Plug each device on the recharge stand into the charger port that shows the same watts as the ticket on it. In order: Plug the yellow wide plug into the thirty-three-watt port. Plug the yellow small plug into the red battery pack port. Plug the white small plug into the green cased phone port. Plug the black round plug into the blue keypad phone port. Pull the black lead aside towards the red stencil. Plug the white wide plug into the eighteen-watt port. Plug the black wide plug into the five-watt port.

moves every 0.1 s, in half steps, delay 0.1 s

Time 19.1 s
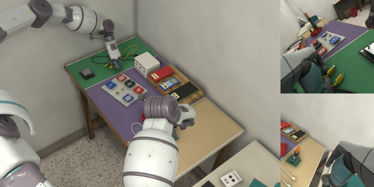C548 R537725407500600500582500557013t521534653i523582654m509554593e485696283 L459811589500600500445500583006t524462633i527423635m508446593e376696557

hold
L500504500t499499500i499499501
Lt500499501
hold
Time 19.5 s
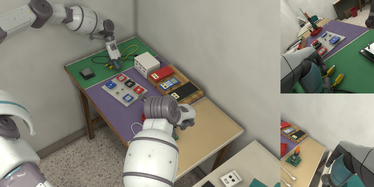C548 R537725406500600500582500557013t521534653i523582654m509554593e485696283 L459811589500600500445500583007t524462633i526423634m508446593e376696557

Lt500498500i500500501
L500498500t500495500i500504501
L499492501
L500492503t500496500i500505500
Lt500497500i501505500
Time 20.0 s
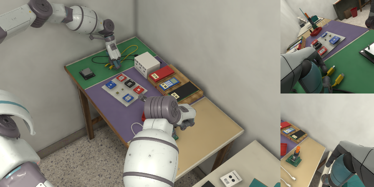C548 R537725407500600500582500557013t521534653i523582654m509554593e485696283 L458811589500600500445500583001t524458633i527426636m508446593e376695557

Lt500497500i501505500
Lt500496500i501505500
Lt500496500i500505500
Lt500496499i500505499
